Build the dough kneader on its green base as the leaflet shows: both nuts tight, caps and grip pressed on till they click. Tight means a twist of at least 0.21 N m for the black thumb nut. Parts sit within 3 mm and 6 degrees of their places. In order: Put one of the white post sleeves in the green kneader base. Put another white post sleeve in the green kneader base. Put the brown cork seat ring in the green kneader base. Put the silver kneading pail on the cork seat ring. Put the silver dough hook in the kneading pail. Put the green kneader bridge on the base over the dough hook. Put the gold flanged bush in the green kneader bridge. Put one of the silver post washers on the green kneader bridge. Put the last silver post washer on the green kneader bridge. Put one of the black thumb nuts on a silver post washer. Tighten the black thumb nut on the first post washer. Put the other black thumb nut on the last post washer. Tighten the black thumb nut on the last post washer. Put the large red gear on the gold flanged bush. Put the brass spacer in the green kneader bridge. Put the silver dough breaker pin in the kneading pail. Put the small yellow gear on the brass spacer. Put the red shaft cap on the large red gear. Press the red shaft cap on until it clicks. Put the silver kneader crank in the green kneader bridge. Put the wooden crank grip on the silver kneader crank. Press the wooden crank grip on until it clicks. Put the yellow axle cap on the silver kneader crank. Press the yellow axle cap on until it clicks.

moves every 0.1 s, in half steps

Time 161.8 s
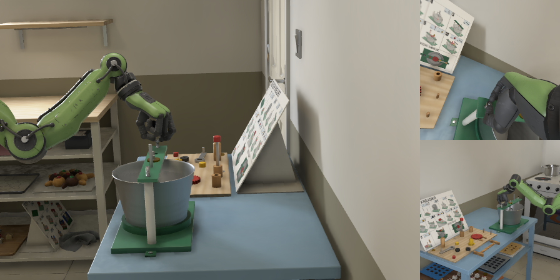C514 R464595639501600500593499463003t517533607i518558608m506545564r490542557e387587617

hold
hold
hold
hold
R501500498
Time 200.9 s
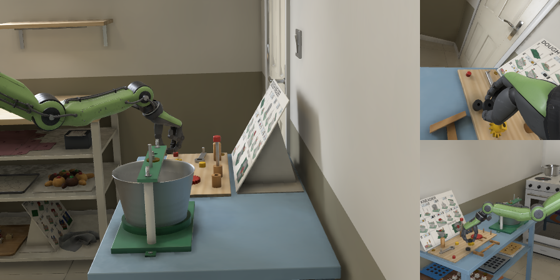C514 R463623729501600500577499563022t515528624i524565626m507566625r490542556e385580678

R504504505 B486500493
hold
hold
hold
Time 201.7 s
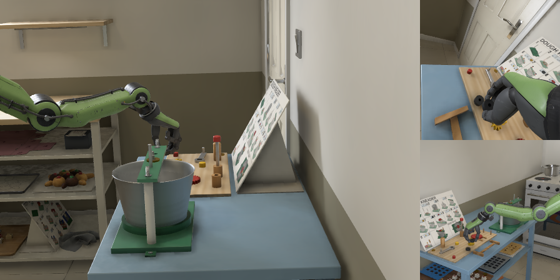C514 R462624728500600500578500563022t515528624i524565626m507566625r490542556e381580676

R500474500
R498444499500498500500
R499412502
R500396500
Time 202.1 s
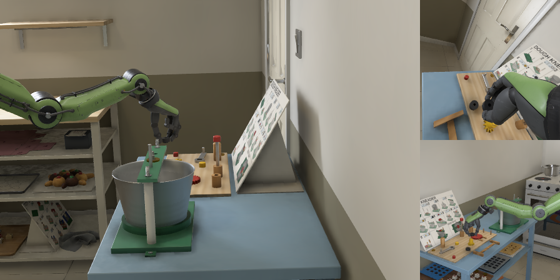C514 R462611728500600500577500564022t515528624i524565626m507566625r490542556e382578677

R503390492
R504392479500504500500
R510404454500512500500
R516420430500518500500
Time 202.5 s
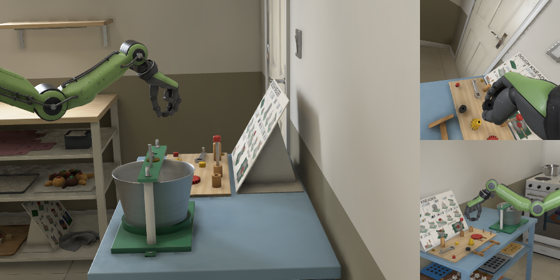C514 R464590722501600500581499559022t515528624i524565626m507566625r490542556e386573677

R523446408499524502500
R525470397499528502500
R522490391500532500500
R517498388500532500500
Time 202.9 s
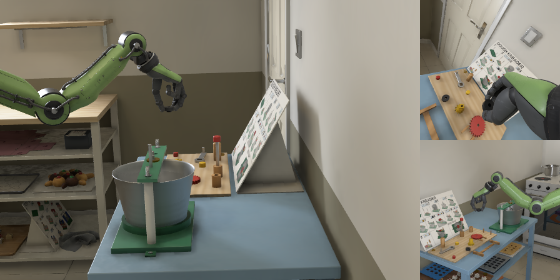C514 R468584700500600500591499541022t515528624i524565626m507566625r490542556e390574667

R513500387500534500500
R508500387499534502500
R503500383499536502500
R499500386500536500500
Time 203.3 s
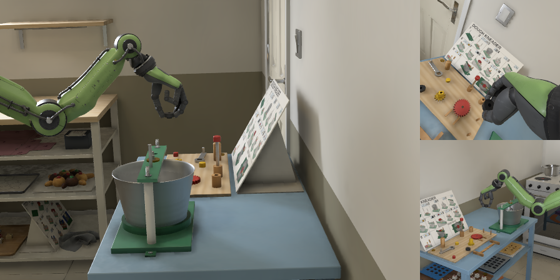C514 R470584677500600500599500517022t515528624i524565626m507566625r490542556e392579653

R494500387500536500500
R489500386500538500500
R486500389500538500500
R482500394500538500500
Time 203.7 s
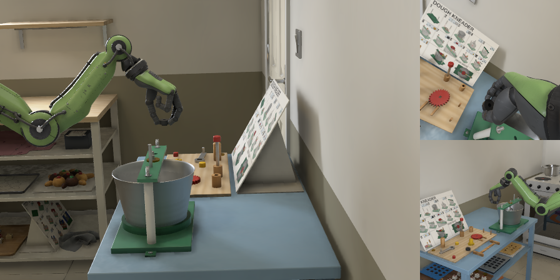C514 R467584654501600500599499489022t515528624i524565626m507566625r490542556e391583639

R479500406499536502500
R480502421499532502500
R487510449499520502500
R493520477500510500500
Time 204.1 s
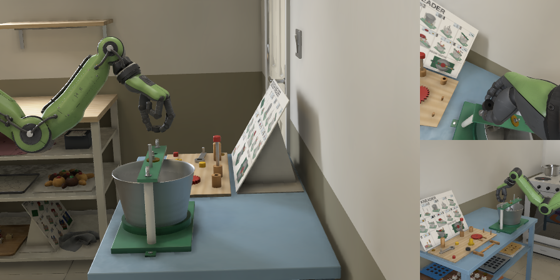C514 R464585640500600500596500471022t515528624i524565626m507566625r490542556e389585627

R498516492
R499506497498500499500
hold
hold
hold
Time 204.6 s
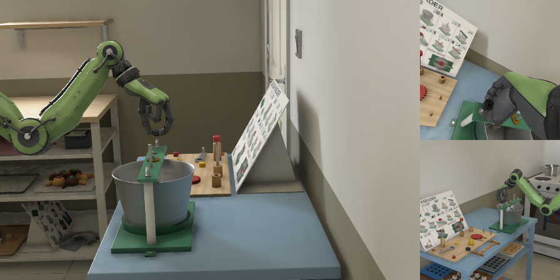C514 R464587640501600500595499470022t515528624i524565626m507566625r490542556e388586626

R500508500
R500514500
R500514500
R500508500
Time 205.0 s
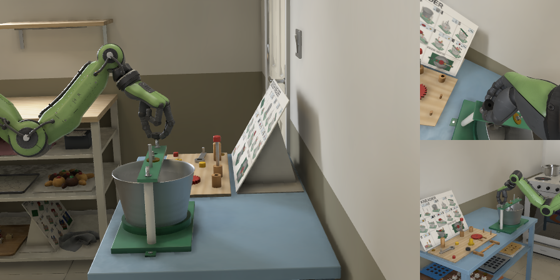C514 R464589639500600500595499470022t515528624i524565626m507566625r490542556e387587626

R499508502
R499508502
hold
hold
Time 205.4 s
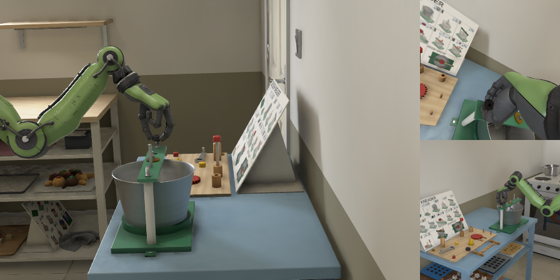C514 R464590640501600500595499470022t515528624i524565626m507566625r490542556e386588626

hold
R500506500
R500512500
R500516500
R500512500
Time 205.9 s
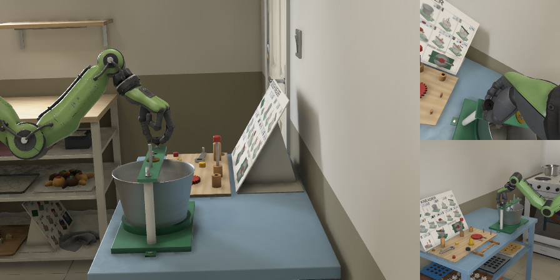C514 R464592639500600500595500470022t516528624i524565626m507566625r490542556e385589626

hold
R499502502
Rt502507498i499494498m499497499r500501500
hold
Rt502506499i499496499
R495502504t500502500i500499500m500499500
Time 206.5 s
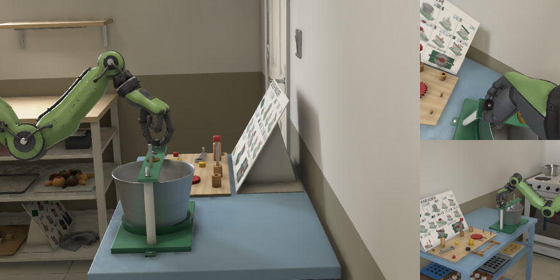C514 R464593640501600500595499470022t516528624i524565625m506566625r490543556e385589626

R488502507500498500500t500499500i500501500m501501500r500499500
R475502503499500502500t500498500i500502500m501502500
R464502496499506502500t500496500i500502500m501502500
R466504483501512503500t500495500i499500499m500500499
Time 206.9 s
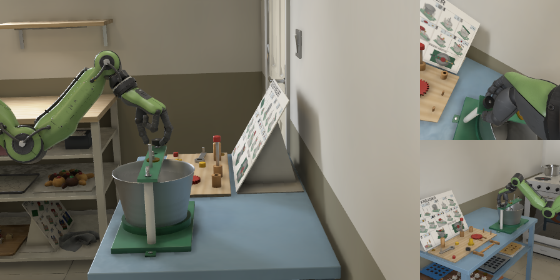C514 R461593640501600500595499469034t516527624i526576627m507575626r490542556e383591625

R472504473501514503500t500495500i498495498r500499504
R481502467499516502500i497489498r500499505
R494502465499516502500t499498500i497485498m499499500r500500507
R516500475i498489498r500499506
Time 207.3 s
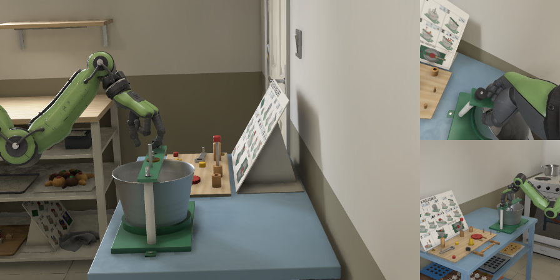C514 R458594633500600500591500459035t516522624i523571625m507572625r490541561e382591620

R538500489500502500500i500499500r500499505
R547498504500494500500i501503501
R546500517500488500500
R534498524500486500500
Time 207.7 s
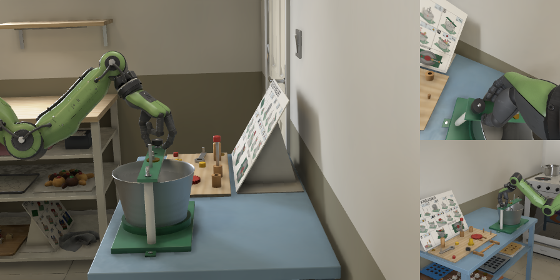C514 R466594633500600500593500462035t515522624i524571625m506572625r490540566e386587622

R523498527498486499500
R518498531499486497500t504503500
R515500536501486498500t509505500
R511500543501486498500t514508501
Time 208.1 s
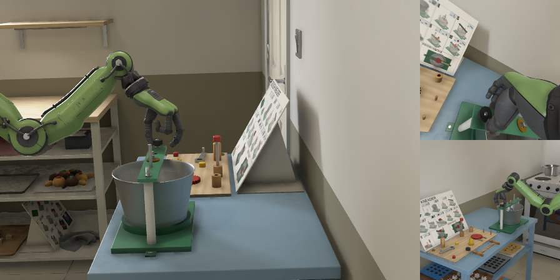C514 R469594638499600499596500472044t503512623i524571625m506572625r490540566e388586627

R504498545501488498500t518513501
R490500531501492498500t515518499
R466502512500498500500t504508499
R448500493500504500500t497499500
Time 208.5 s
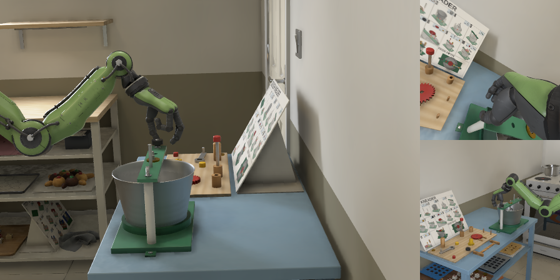C514 R467594645500600500598500478031t521526624i524571625m506572625r490540566e387588630

R446498484500510500500t494496500
R461500475500514500500
R477504466499516502500
R480504461501518503500t499499500m499486498
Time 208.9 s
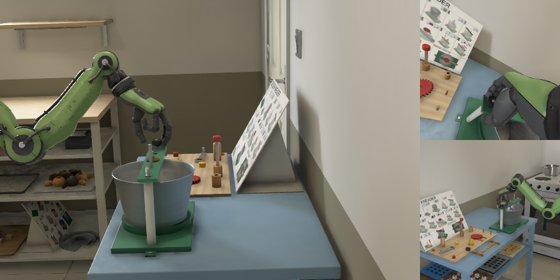C514 R461593641502600500596498471042t516522624i526576626m507583627r490540566e383591625

R479502458501518503500m499484497
R483502460501518503500i496488499m500487497
R494502465499516502500i497485499m500498500
R517502477m500503501
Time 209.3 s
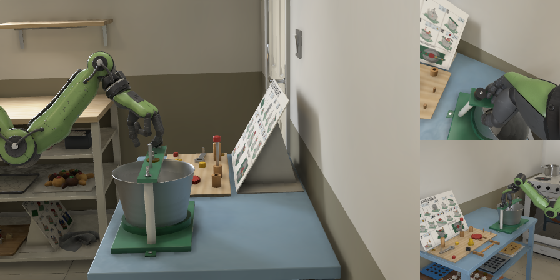C514 R458594633501600500591499459032t515521624i523571625m506567624r490540566e382591620

R538502489499502502500i501500500m500505501
R547500504500494500500i501503500
R546498517500488500500
R534498524500486500500i500502500
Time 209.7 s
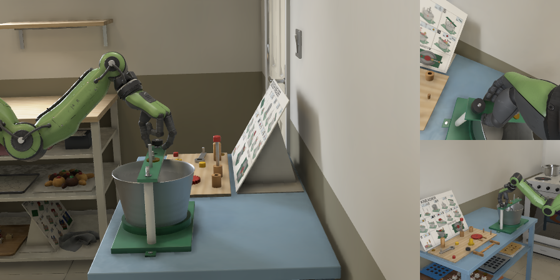C514 R466594633500600500593500462034t515522624i524571625m506572625r490540566e386587622

R523498527500486500500
R518500531501486498500
R515500536501486498500t509505501
R511500543501486498500t514508501
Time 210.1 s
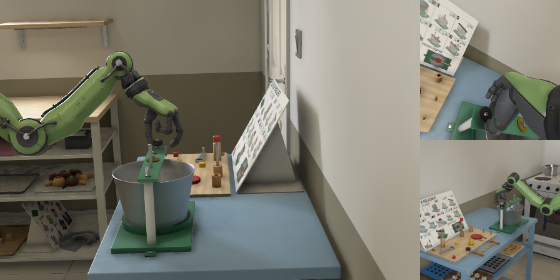C514 R469594638499600499596500472045t503511624i524572625m506572625r490540566e388586627

R505500544501488498500t517514501
R488502530501492498500t514518499
R466502512t503507499
R449500494500504500500t497499500
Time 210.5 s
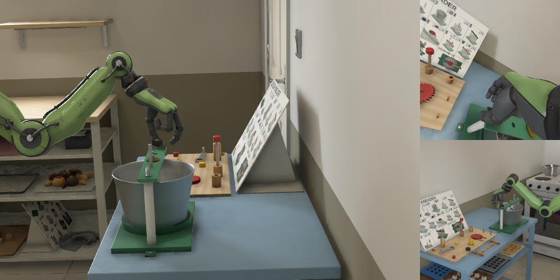C514 R467594645500600500598500478031t521526624i524572625m506572625r490540566e386588630

R446498484500510500500t494496500
R461500475500514500500
R476502468499516502500m499493499
R480502461501516503500m499486498
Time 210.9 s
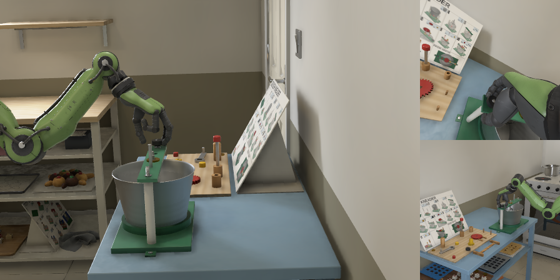C514 R461594641502600500596498471043t515522624i525577626m507583627r490540566e383591625

R478502460500516504500m499484497
R483502475501512503500i497488499m500487497
Ri497485499m500498500
Ri498486498m500503501
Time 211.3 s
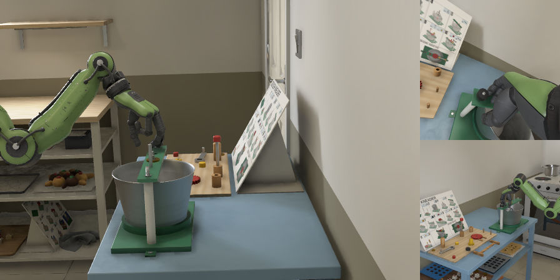C514 R458594635501600500593499463035t515522624i524576626m506567624r490540566e382591621

Ri499488498m500505501
hold
R497500493500504500500
R500500481500510500500i500493499
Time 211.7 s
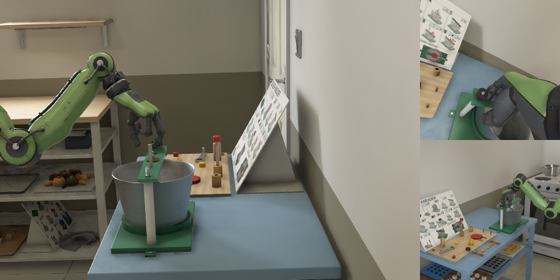C514 R458594635500600500592500461032t515522624i523568625m506572625r490540566e382591621

R516500479i500498500
R536500485i501505501
R547500501500494500500i501507501
R547500516500488500500
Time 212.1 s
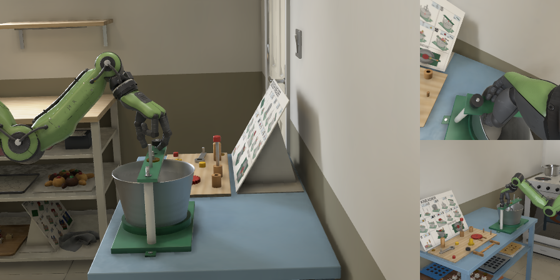C514 R464594632500600500591500460033t515522624i523569625m506572625r490540566e385588621

R536500525500486500500
R525498528500486500500
R518498531501486498500
R515500536501486498500t509504500
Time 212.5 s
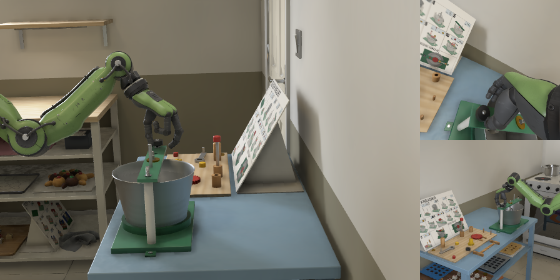C514 R469594636499600500595501469040t505516624i524571625m506572625r490540566e388586626

R511500543501486498500t514507501
R507498545501488498500t518513501
R491500532501492498500t515518500
R468502513t504508499
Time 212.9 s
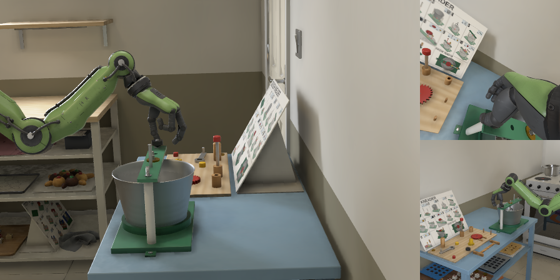C514 R470594645500600500597500478033t520523625i524571625m506572625r490540566e388587630

R449500494500504500500t497499500
R446498484500508500500t494496500
R460500477500512500500
R474504469499516502500m499494499
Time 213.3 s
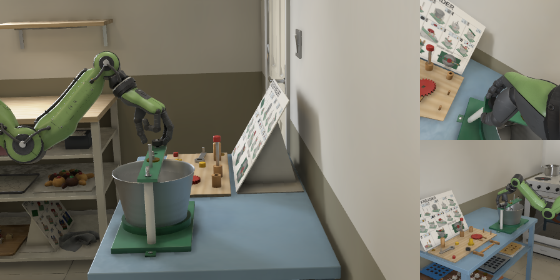C514 R461594643502600500596498473040t516523624i524572625m508583627r490540566e383591626

R480504461501518503500m498487498
R478504457500518504500m498485497
R481504459501518503500i497489499m499486497
R492502464499516502500i497485499m500497499
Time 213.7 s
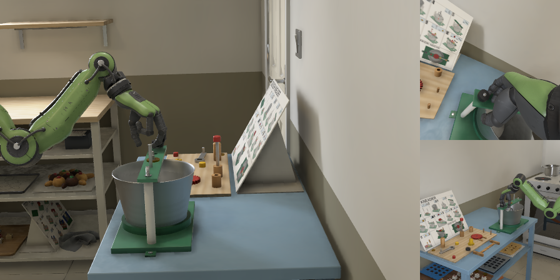C514 R458594635501600500592499462036t515522624i524577626m506569624r490540566e382591621

R515500476i498489499m501503501
R536500488i500499500
R547502501502494501500i501503500
R547500516500488500500
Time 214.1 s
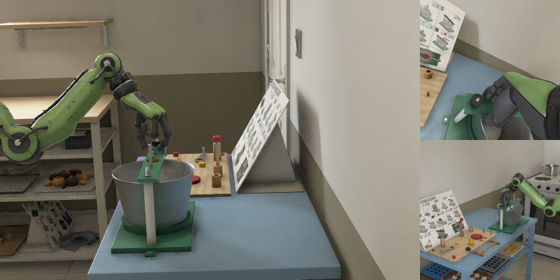C514 R464594632500600500592500460033t515522624i523569625m506571625r490540566e384589621

R537498524500486500500
R523498527500488500500
R518498531501488498500
R515500536501486498500t508505500
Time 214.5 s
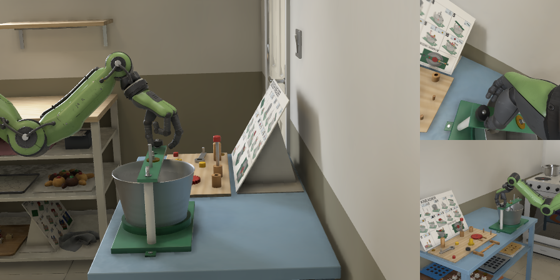C514 R469594636499600500595501469040t505516624i524571625m507571625r490540566e387586625

R511500543501486498500t513507500
R506498546501486498500t518513500
R491500532t516518499
R470502514t505509499
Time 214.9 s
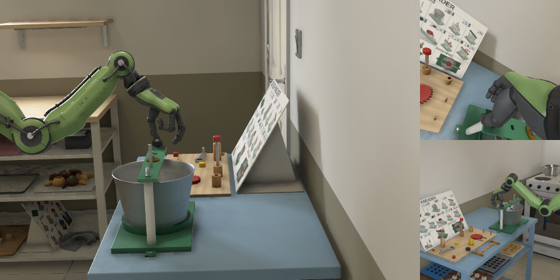C514 R470594645500600500598500478033t519523624i524571625m507571625r490540566e388587630

R449500494500504500500t497500500
R445498486500508500500t495496501
R458500476500512500500t495496501
R476504468499516502500
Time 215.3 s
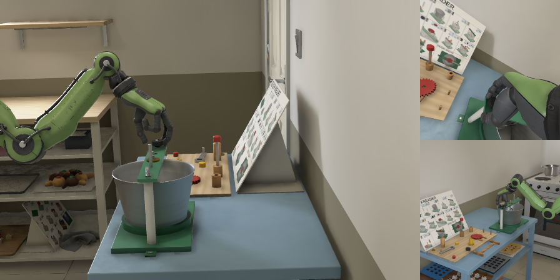C514 R461594643501600500596499474039t516523624i524571625m509583627r490540566e383591626

R480504461501518503500m497487498
R478504457501518503500i498496500m498484497
R481502459501518503500i496489500m499486497
R490502463501516503500i497485499m500497499
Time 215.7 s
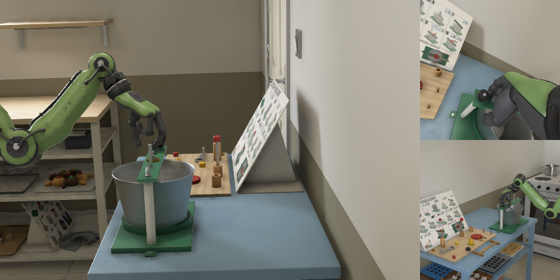C514 R458594635501600500592499462036t515522624i524577626m506568624r490540566e381592621

R515500476m500503501
R536502488i500499499
R548500502500494500500i501503500
R546500513500488500500
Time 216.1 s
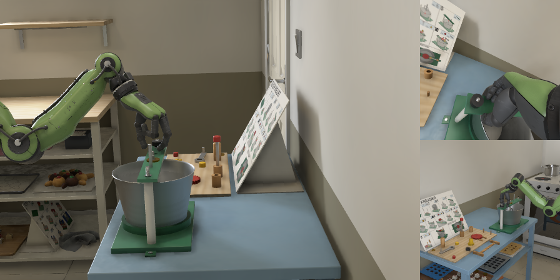C514 R464594632500600500591500460033t515522624i523570625m506571625r490540566e384589621

R529500514m500501500
hold
R502498501t502501500
hold
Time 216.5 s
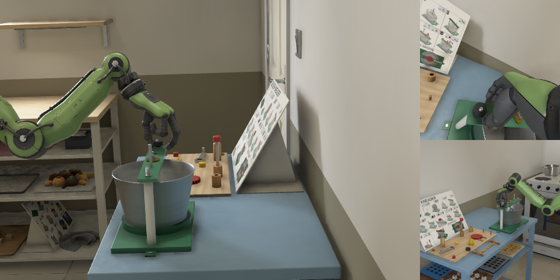C514 R467594634500600500593500463036t513520624i524571625m506572625r490540566e386587623

R501500503500498500500t503502500
R507500512500494500500t504502500
R515500521500490500500t504503500
R517500530500488500500t506504500
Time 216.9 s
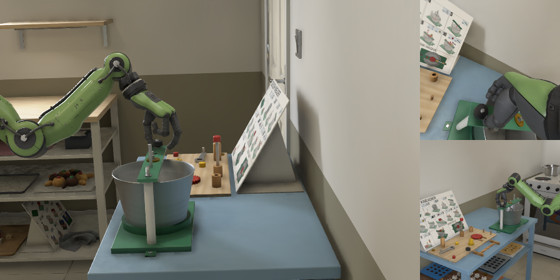C514 R468594635500600500594500467038t508518624i524571625m506572625r490540566e387587624

R517500537501488498500t510505500
R512500544501486498500t515508500
R507500545501486498500t519514500
R492500531t514518498
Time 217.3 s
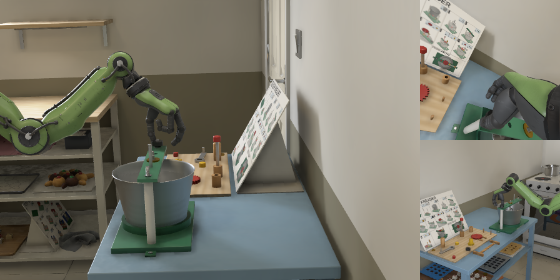C514 R470594643500600500597500477037t518520625i524571625m506572625r490540566e388587629

R468502513t502506499
R448500495500504500500t495498500
R446498484500508500500t493495501
R461500475500512500500
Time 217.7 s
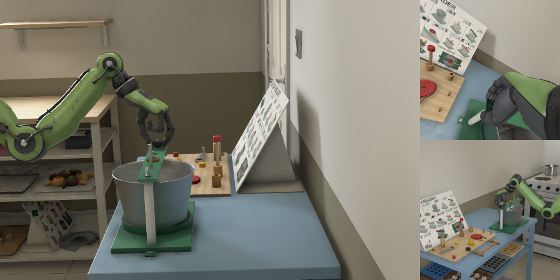C514 R462594644501600500597499476036t517524624i524571625m507578627r490540566e384591628

R476504468501516503500
R480504461501518503500m499487497
R479502458500518504500i498496500m499484497
R483502460501518503500i496489499m500486497
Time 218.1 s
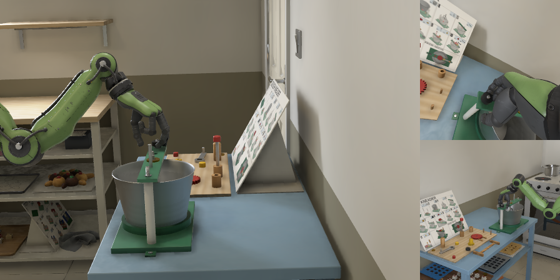C514 R459594637501600500594499465040t515522624i526583626m506572625r490540566e382592622

R491502466499516502500i496485499m500497500
R515502476i498490499m500503501
R537500486i500499500m500505501
R547500501500494500500i501503500
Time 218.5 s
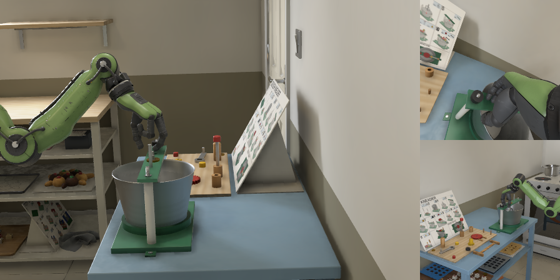C514 R461595632500600500591500458033t515522624i523568625m506570625r490540566e383590620

R547500516500488500500
R534500524500486500500
R523498527500488500500
R518498531501488498500
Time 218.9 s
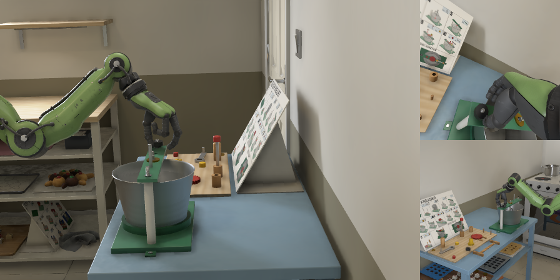C514 R468595635499600500594500467038t508518624i523571625m506572625r490540566e387587624

R517500537501486498500t508504500
R512500544501486498500t513507500
R507498545501486498500t517513500
R490500531t514518499
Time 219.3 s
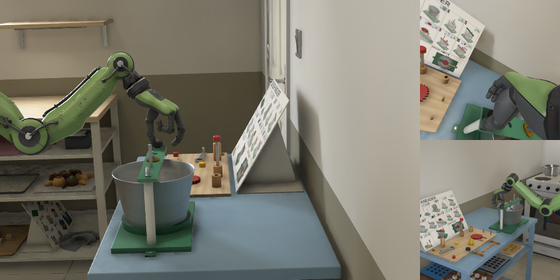C514 R470594643500600500597500477039t516518624i523572625m506572625r490540566e388586629

R468502513t504508499
R449500494500504500500t497500500
R445498486500508500500t495496501
R460500477500512500500
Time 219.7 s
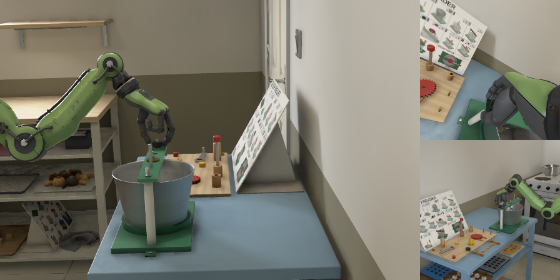C514 R462594644501600500597499475036t517524624i523572625m507578626r490540566e384591628

R476504468499516502500
R480504461501518503500m498487498
R478504457500518504500t499500500m498485498
R481502459501518503500i497489500m499486498
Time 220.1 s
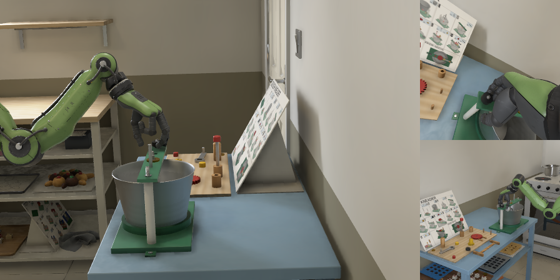C514 R459594637501600500594499465041t515522624i526583626m506572625r490540566e382592622

R490502463499516502500i497485499m500497499
R515500476m501502500
R536502488i500499500m501505501
R548500502500494500500i501503500
